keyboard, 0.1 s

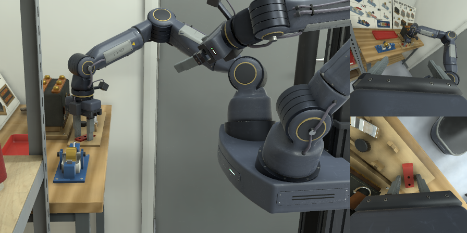R -269 530 1438, 0 100 0, 83 0 -56, 42. L 51 197 1098, -60 45 66, 53 -40 75, 110. Base. Camera 551, 1 30 95, 100 -3 0

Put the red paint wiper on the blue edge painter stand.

R> s1 x40
